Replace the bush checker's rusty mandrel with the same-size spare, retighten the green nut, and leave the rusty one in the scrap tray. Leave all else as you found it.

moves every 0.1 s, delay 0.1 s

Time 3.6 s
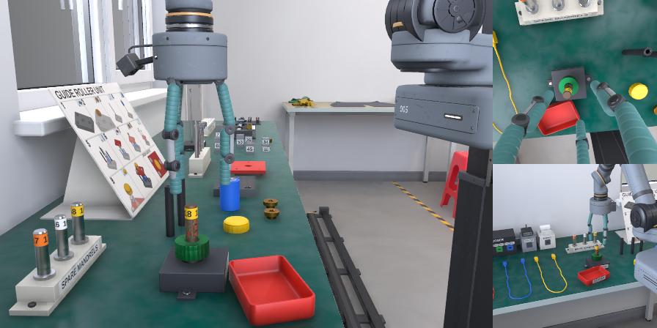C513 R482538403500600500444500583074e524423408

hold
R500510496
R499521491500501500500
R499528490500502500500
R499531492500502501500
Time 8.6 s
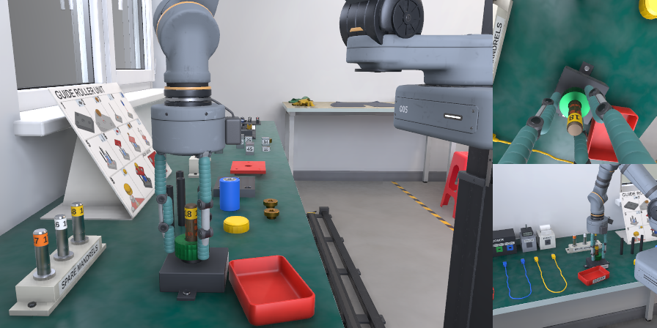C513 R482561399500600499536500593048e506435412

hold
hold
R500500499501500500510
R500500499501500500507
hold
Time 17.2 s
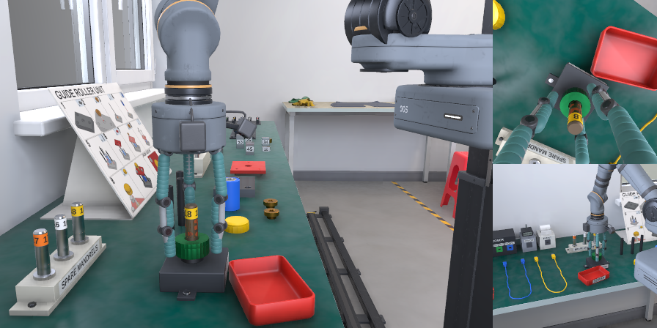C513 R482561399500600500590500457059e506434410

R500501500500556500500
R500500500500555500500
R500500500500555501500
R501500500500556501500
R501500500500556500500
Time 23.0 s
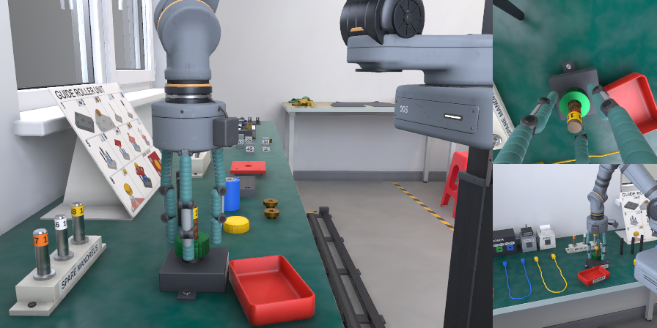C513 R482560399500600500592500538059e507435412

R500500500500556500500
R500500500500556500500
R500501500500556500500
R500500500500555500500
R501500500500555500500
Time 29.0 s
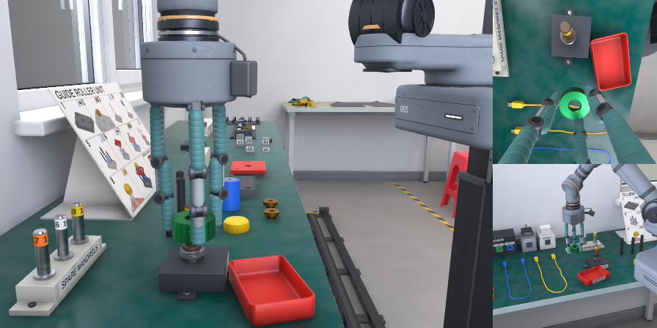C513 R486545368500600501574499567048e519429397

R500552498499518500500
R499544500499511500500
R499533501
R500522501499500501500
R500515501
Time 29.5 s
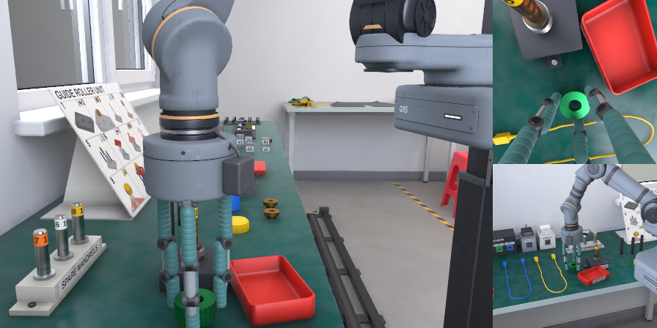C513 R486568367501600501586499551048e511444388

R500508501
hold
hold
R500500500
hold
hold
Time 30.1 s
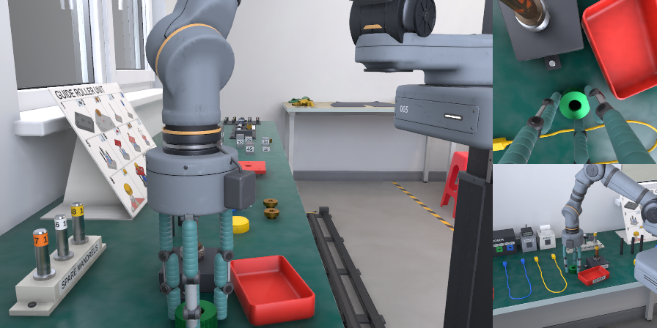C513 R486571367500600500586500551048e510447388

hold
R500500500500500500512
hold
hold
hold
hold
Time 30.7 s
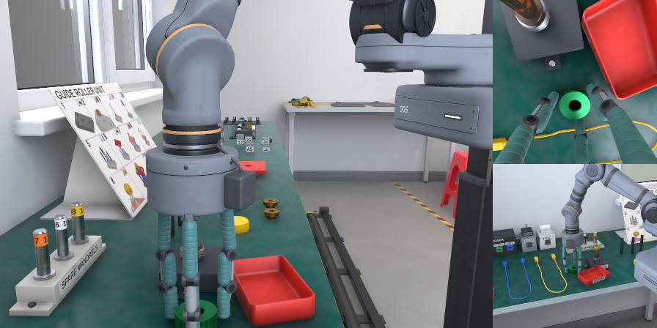C513 R486571367500600500586500551060e510447388

hold
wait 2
R500487500
R500473500500501500500
R500460501500508500500
R500452502500514500500
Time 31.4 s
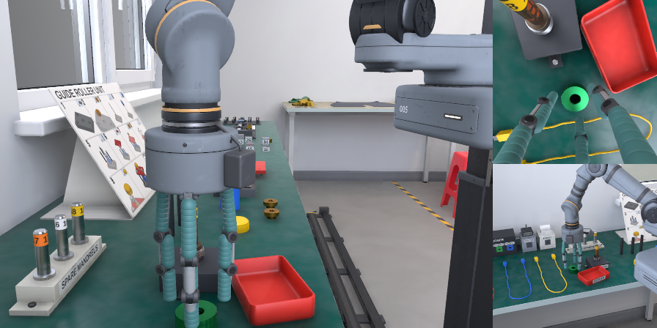C513 R486563367500600500587500549060e511443389

R499449504500517500500
R498452510501518500480
R496463525501519499500
R494475539500519499500
R493487548500518499500
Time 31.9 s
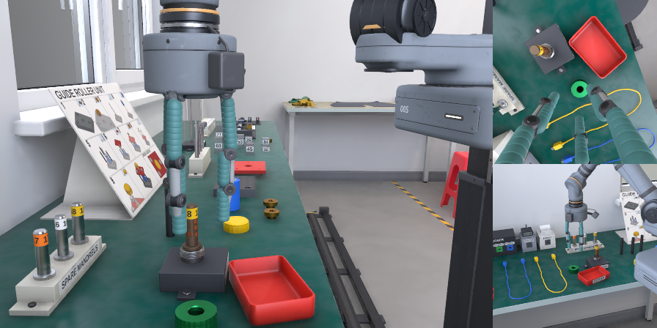C513 R485540374499600500598500519052e520427400

R493497550500518500500
R493504545501518500500
R494509537501518499500
R497517524501518499500
R499524512500517500494
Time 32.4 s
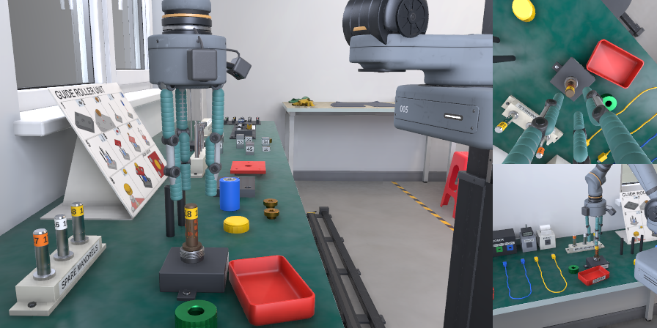C513 R482540398500600500599500485040e518423415

R500525503500510500500
R500521500
R500512500
R500504500500500501500
hold
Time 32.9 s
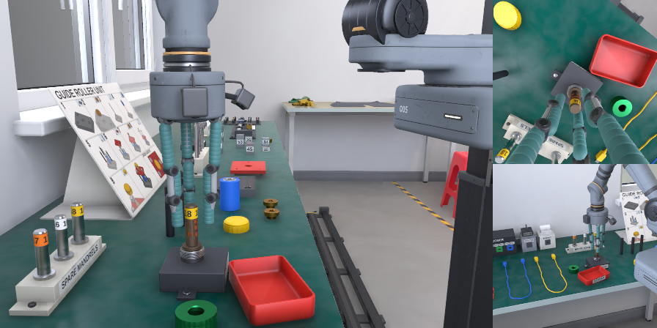C513 R482550399500600500596500472034e512428414

R500500500500500500475
R500500500
hold
hold
hold
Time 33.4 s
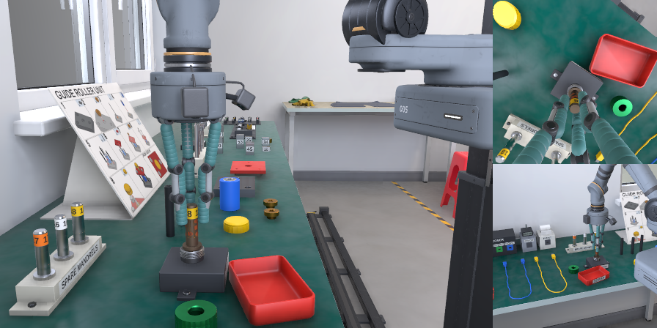C513 R482550399500600500596500472018e512428414

hold
hold
hold
hold
hold
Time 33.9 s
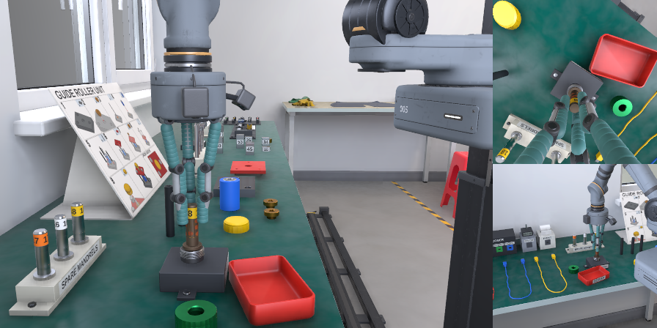C513 R482550399500600500596500472017e512428414

R500489500
R501478499502500500500
R505475495507500502500
R510479490513500504500
R516486486517500505500
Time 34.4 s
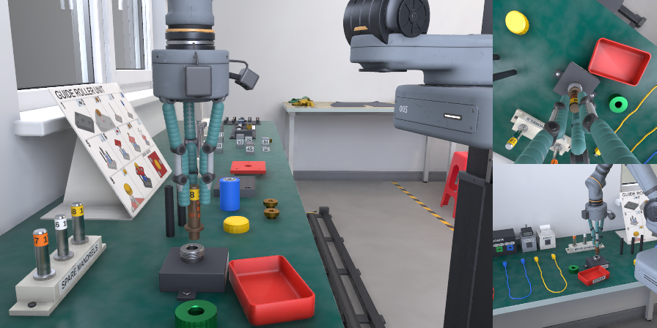C513 R483542398499600506596503472017e517424413

R521492485518500504500
R524498486518500504500
R525501486517500505500
R525504485517500505500
R526507485517500505500
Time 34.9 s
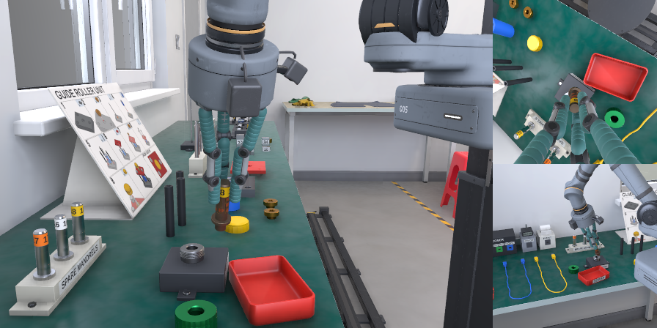C513 R495540391491592538595519476017e527425392

R525511486517499504500
R524514487516499504500
R520518488516500504500
R516522490516500505500
R510522491516500504500
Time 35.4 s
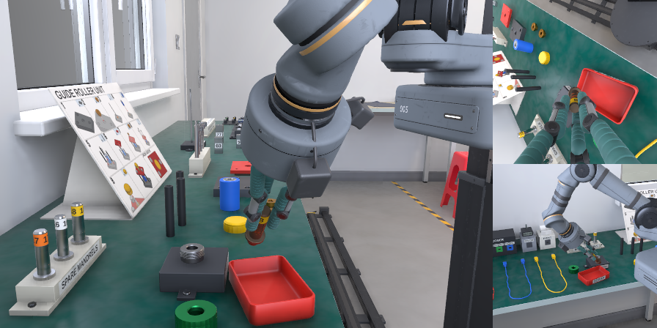C513 R507547384484575565593533484017e534440366

R505519493514499504500
R502511496508500502500
R501503499503500501500
hold
hold
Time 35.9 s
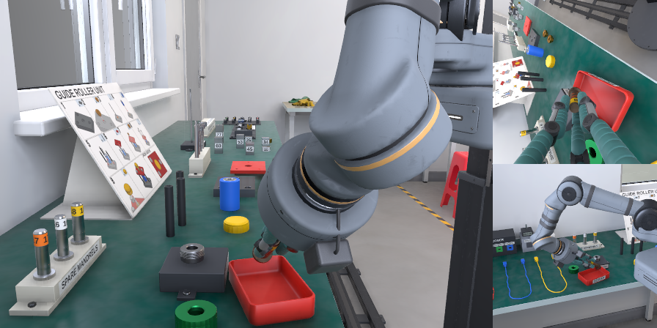C513 R510554381481561577591540491017e537458352

R500507500
R499515500
R499517500
R500515500
R501511500
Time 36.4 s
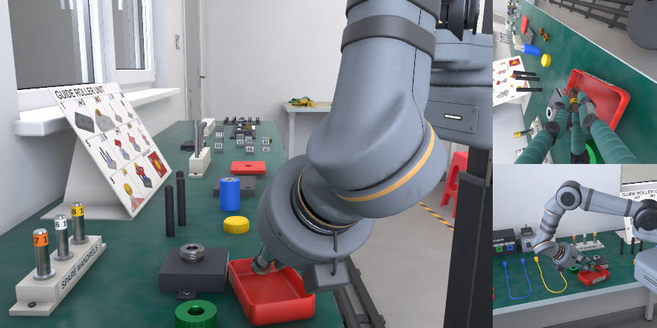C513 R509560381481561577591539491017e536463351

R500508500
hold
R500501500
hold
hold
R500500500500500500512
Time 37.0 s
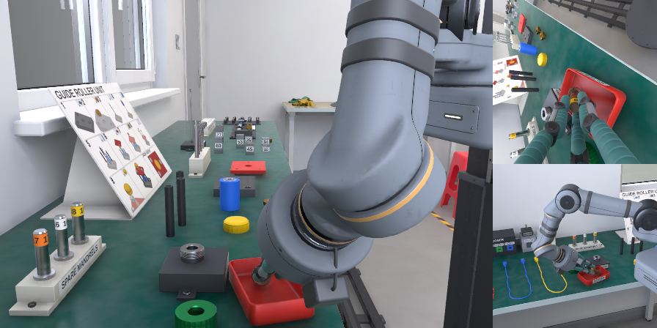C513 R509563381481561577591540491017e536466350

hold
hold
hold
hold
hold
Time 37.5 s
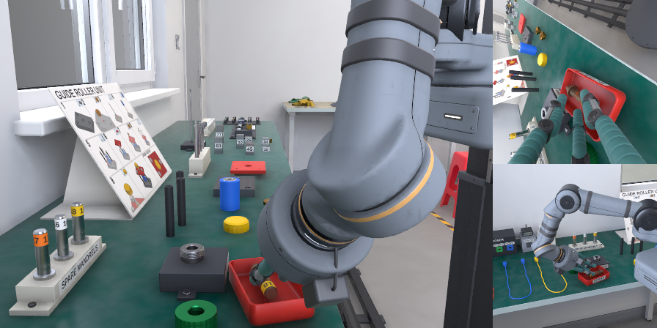C513 R509563381481561577591540491029e536466350

R500487498
R500473497499500499500
R496462498495497497500
R488457501491493494513
R475463508489492493500
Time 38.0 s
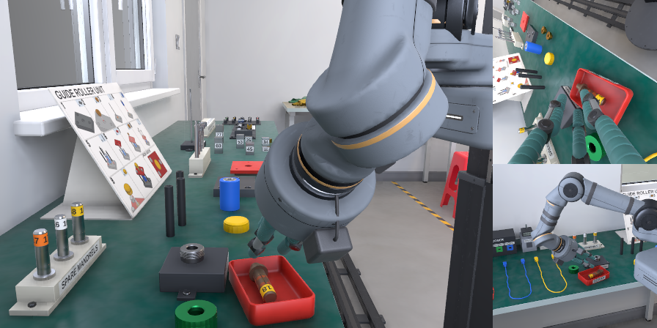C513 R508550380480566572593536492029e537455354

R464475515489492493500
R456487520490492493500
R454495522490492493500
R454500523489492493500
R454501523489492493500
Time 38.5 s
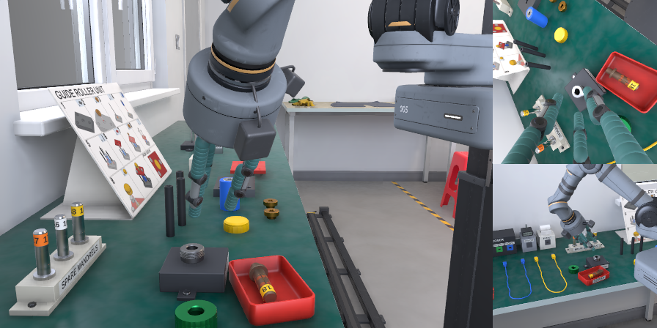C513 R487541390481582553597522501042e527435376

R453501523489492493500
R453501522488491493500
R454501522488491493500
R454500523488492494500
R454500523489492494500
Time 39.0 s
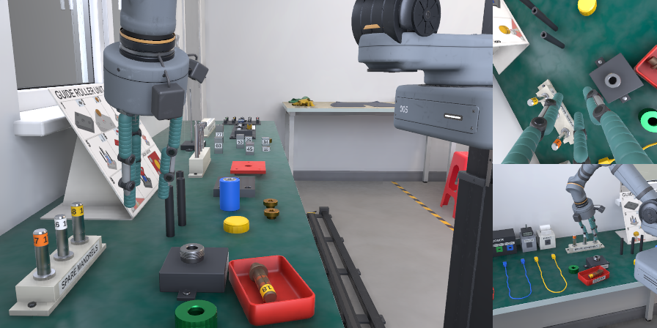C513 R462541402486594531599510512042e512433399

R455501523489491493500
R456502522488491493500
R458502521488491493500
R467504516488491493500
R478507510489492494500
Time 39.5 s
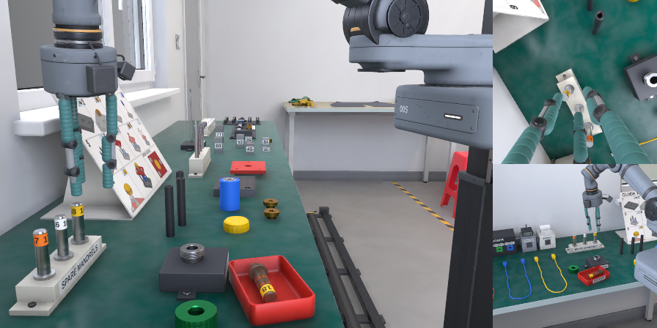C513 R439542414496600509596501526042e496445419

R489506504493495497500
hold
R500499498499499501500
hold
hold
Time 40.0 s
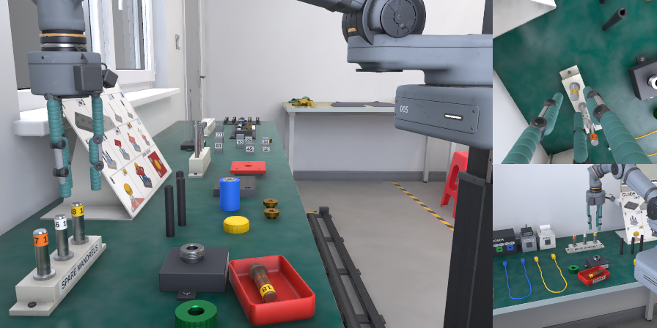C513 R435543415500600500595500533042e490454426

hold
hold
R499508499
R499517499
R499522499
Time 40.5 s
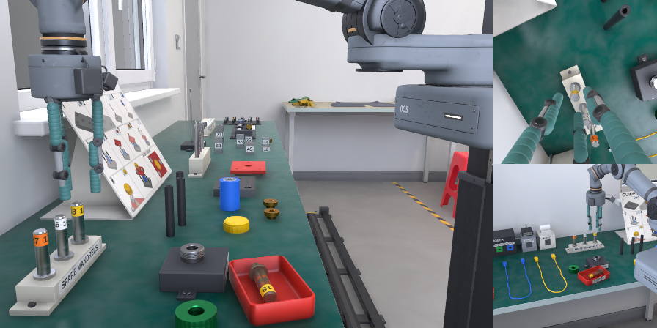C513 R434546415500600500595500533042e490454425

R499521499500500500492
R500519499
R500516500
R500509500
hold
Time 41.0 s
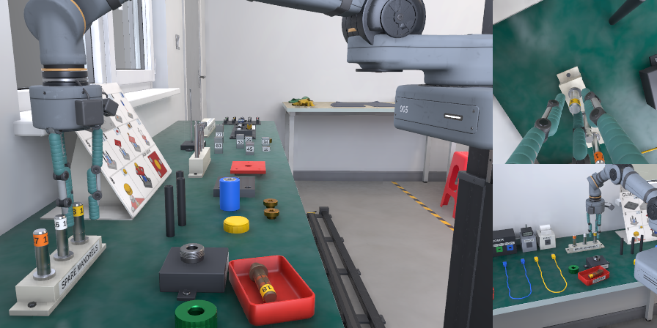C513 R434556415500600500595500533034e488460425

R500500500
R500500500500500500475
hold
hold
hold
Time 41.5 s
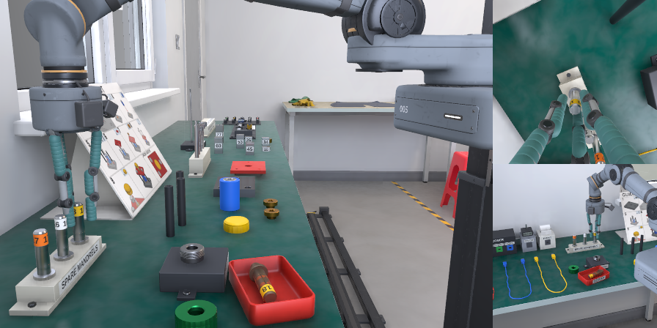C513 R434556415500600500595500533022e488461425

hold
hold
hold
hold
hold
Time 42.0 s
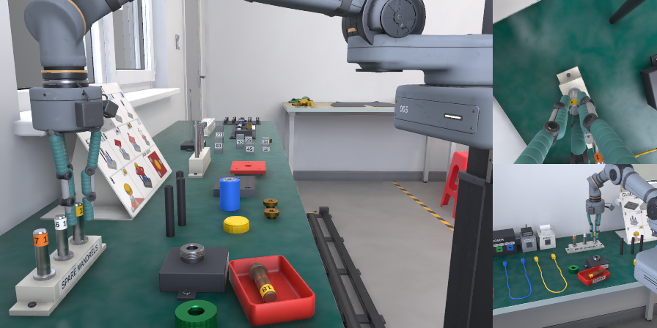C513 R434556415500600500595500533017e488461425

hold
R500487500
R501473500
R509466497500497500500
R519468494500493500500
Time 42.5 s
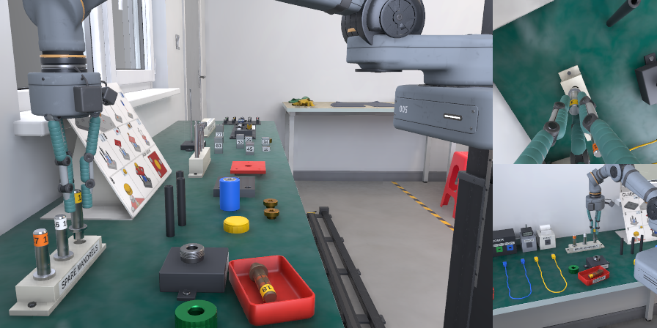C513 R434549415500600500594500533017e489457425

R533478489500492500500
R545489485500492499500
R552497484501491499500
R553499484501491499500
R553500483500492498500
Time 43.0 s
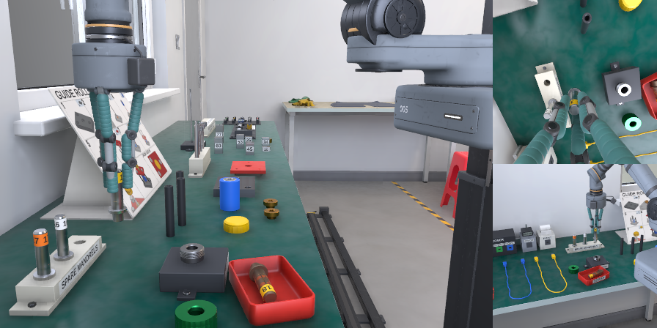C513 R455541408498600500588501548017e502436422

R552501483500492498500
R546503485500492498500
R539506488500492498500
R526511493
R514515496500498499500
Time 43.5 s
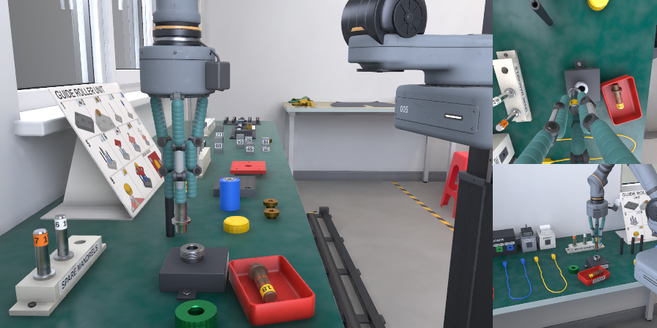C513 R479543400499600500580500560017e514425417

R506511498
hold
hold
hold
hold
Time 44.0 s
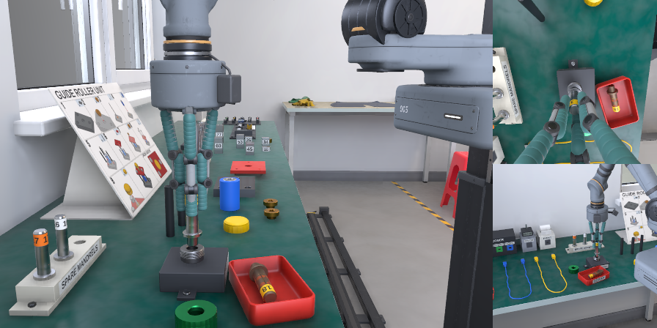C513 R482547399500600500580500560017e514426415

hold
R499499500
hold
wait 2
R500501500
R500503500
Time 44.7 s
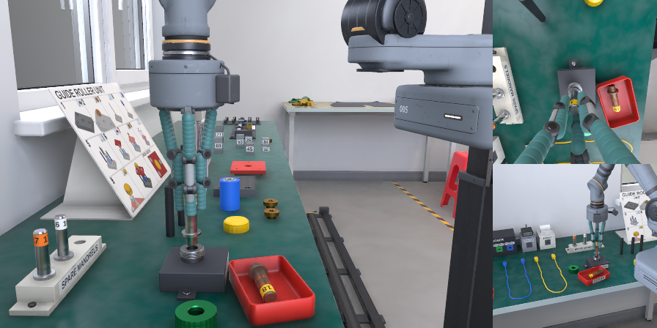C513 R481547399500600500580500560017e514426415

R500505500
R500506500
R500506500
R500505500
R500505500
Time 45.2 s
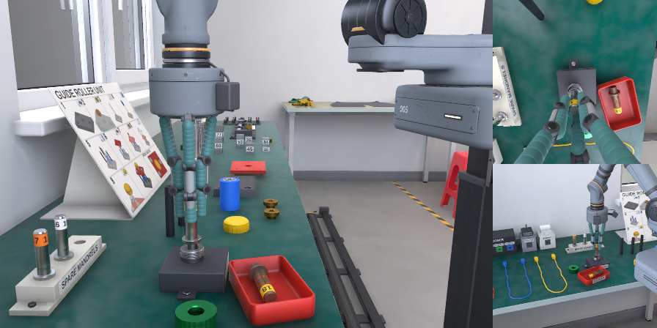C513 R481549399500600500580500560017e512428414

R500505500
R500504500
hold
hold
R500501500500500500513
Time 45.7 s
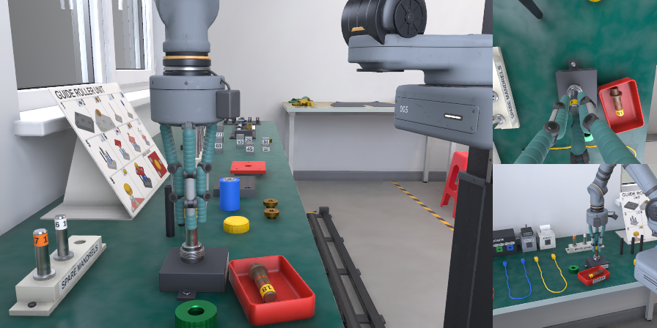C513 R481552399500600500580500560017e511429414

hold
hold
hold
hold
hold
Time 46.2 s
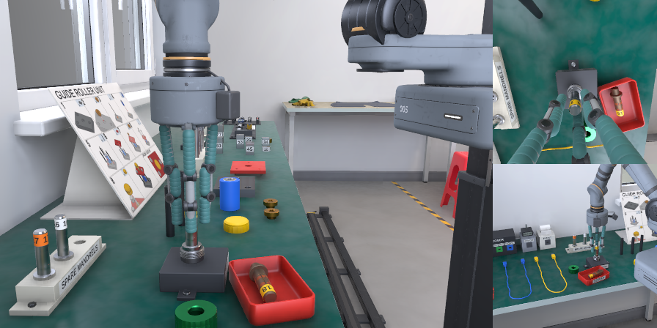C513 R481552399500600500580500560030e511429414

R500487500500500500508
R500474499
R501469494500496500500
R503471485500492500534
R504481470501490500500
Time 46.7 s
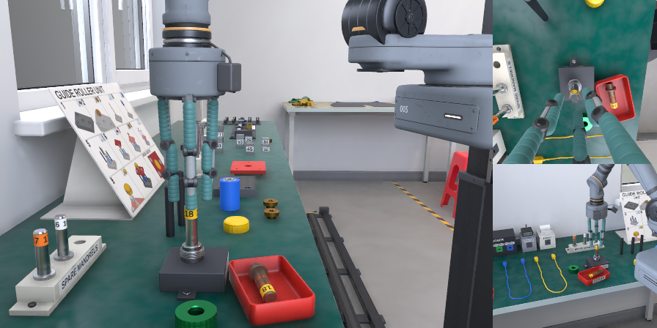C513 R482541397500600500577501563039e516424416

R507492457501489499500
R508499450500489499500
R507504450500490500500
R506517458500490500500
R505530467499489500500
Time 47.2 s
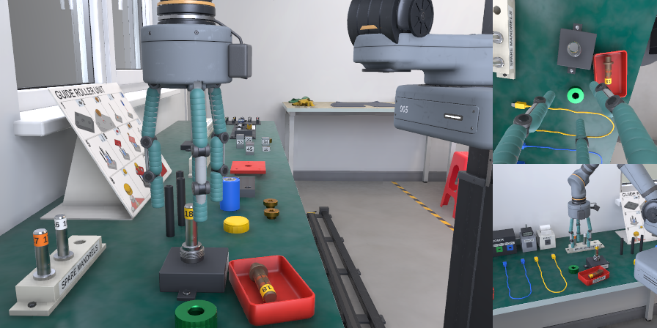C513 R485539374500600501563499577070e520426403

R503540482499489500500
R501543493499490501500
R500537499499490501500
R500527501499490500500
R499514501499494500500
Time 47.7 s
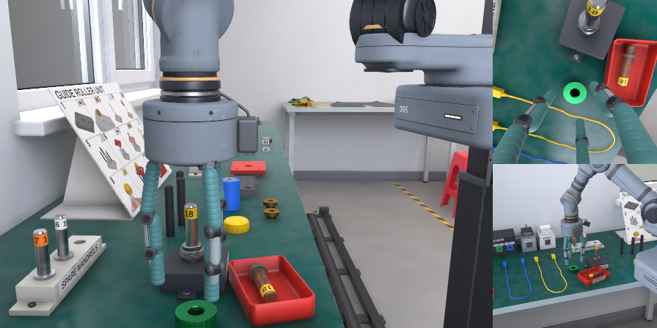C513 R487559367500600501547499588070e514438391

hold
R500500501
hold
R500502500
R500511500
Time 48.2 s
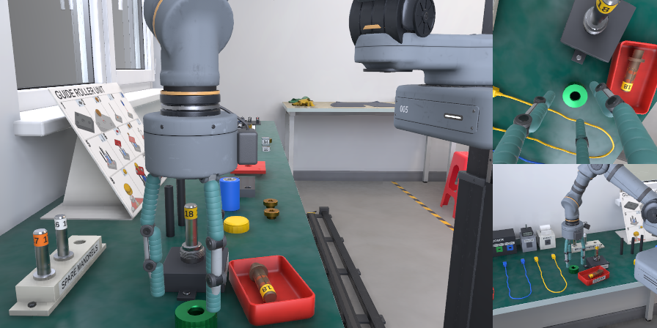C513 R486561367500600500544500590070e513440391

R501520500500500500495
R501523500
R500520500
R500512500
hold
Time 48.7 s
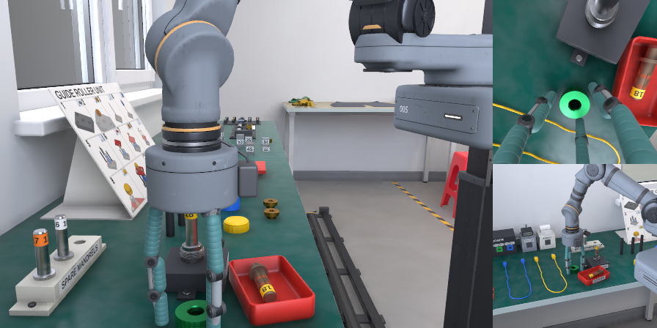C513 R487571367500600500544500590065e510447388

hold
R500499501500500500474
hold
R500500500
hold
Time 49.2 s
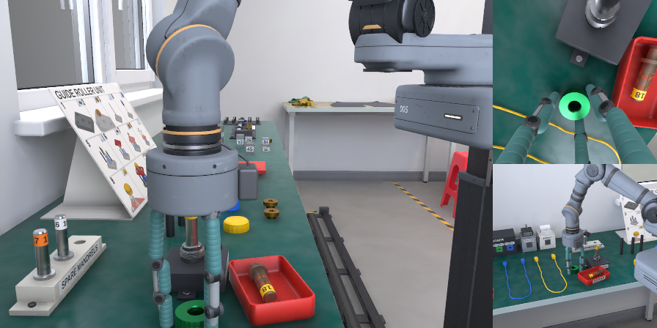C513 R486571367500600500544500590050e509447388

hold
hold
hold
hold
hold
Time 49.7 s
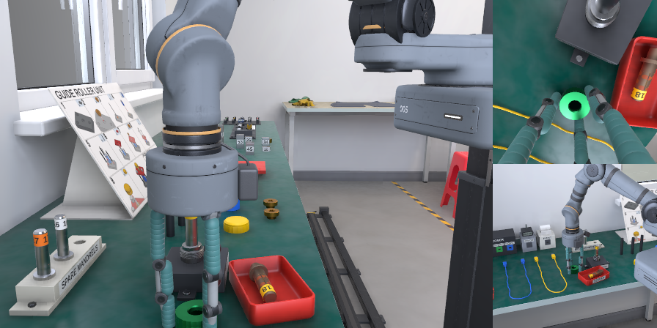C513 R486571367500600500544500590048e509447388

hold
R500487500
R500472500
R500459500500497500500
R500451501500493500500
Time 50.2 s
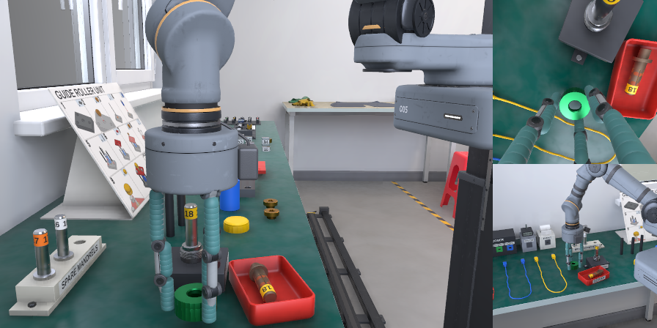C513 R486563367500600500543500590048e511443390

R499448503501492500500
R499450508501492500500
R496460521501492499500
R494472536500492499500
R492486547500493499500
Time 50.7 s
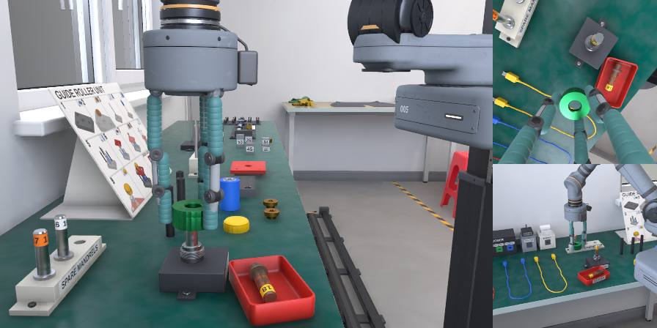C513 R486539373500600500529500596048e520427400

R492496551500492500500
R493503546501492500500
R494507538501493500500
R496512525501496500500
R497515514
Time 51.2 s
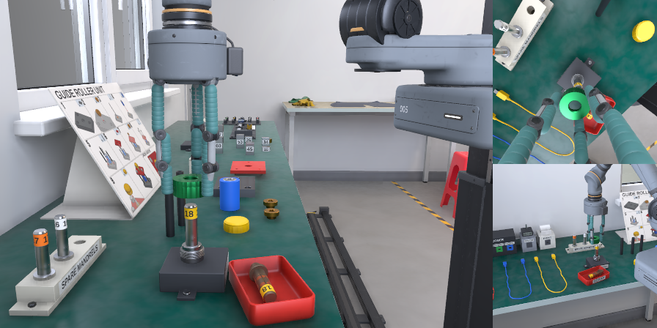C513 R482538397500600500516500599048e519423417

R499510505
R500503501500500500500
hold
hold
R500508500
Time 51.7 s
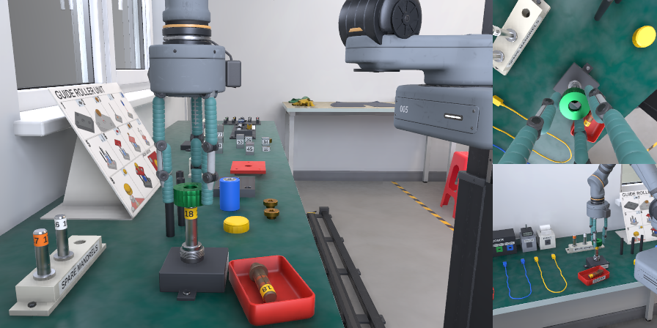C513 R482542399500600500516500599048e516424418

R500518500500499500500
R500524500
R499525500500499500500
R500527500
R500527499
